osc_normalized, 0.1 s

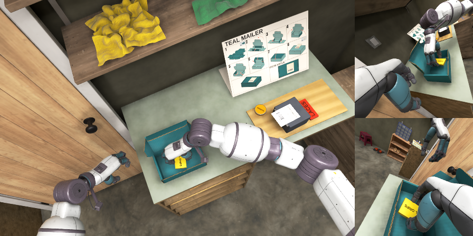R 697 206 71, -1 1 -100, 19 98 1, 46, tips 21 19 153, 30 86 155, 6 86 154. L 695 444 176, 9 -10 -99, -67 73 -13, 45, tips 21 -25 153, 30 -91 154, 6 -91 154. Base. Camera 335 148 1200, 44 0 -90, -29 -95 -15

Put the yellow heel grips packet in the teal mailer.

[0.002, 0.001, -0.058, 0.000, 0.000, 0.000, 0.47, 0.000, 0.000, 0.000, 0.000, 0.000, 0.000, 0.000, 0.000, 0.000, 0.000, 0.000, 0.000, 0.000, 0.000, 0.000, 0.24, 0.000, 0.000, 0.000, 0.000, 0.000, 0.000, 0.000, 0.000, 0.000, 0.000, 0.000, 0.000]
